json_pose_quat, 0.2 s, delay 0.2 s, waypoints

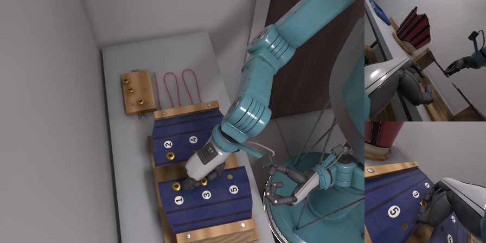R 530 23 878, 0 0 -100, 98 20 0, 9, tips 18 29 107, 18 62 109, 6 45 64. L 373 37 822, 83 -54 10, -55 -84 0, 15, tips 18 -26 107, 17 -68 107, 6 -43 75. Base. Camera 636 326 1674, -11 -51 -85, -97 25 -3
{"right": {"position": [0.530, 0.023, 0.878], "rotation": [0.002, -0.634, -0.773, -0.001], "gripper": 0.009, "thumb": [0.018, 0.029, 0.107], "index": [0.018, 0.062, 0.109], "middle": [0.006, 0.045, 0.064]}, "left": {"position": [0.373, 0.037, 0.822], "rotation": [0.211, 0.641, -0.191, 0.713], "gripper": 0.015, "thumb": [0.018, -0.026, 0.107], "index": [0.017, -0.068, 0.107], "middle": [0.006, -0.043, 0.075]}, "base": [0.000, 0.000, 0.000]}

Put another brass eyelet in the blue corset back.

{"right": {"rotation": [0.000, -0.634, -0.774, 0.001], "gripper": 0.016, "thumb": [0.017, 0.023, 0.108], "index": [0.017, 0.069, 0.109], "middle": [0.006, 0.045, 0.066]}, "left": {"thumb": [0.018, -0.026, 0.106], "index": [0.017, -0.067, 0.108], "middle": [0.006, -0.044, 0.075]}}
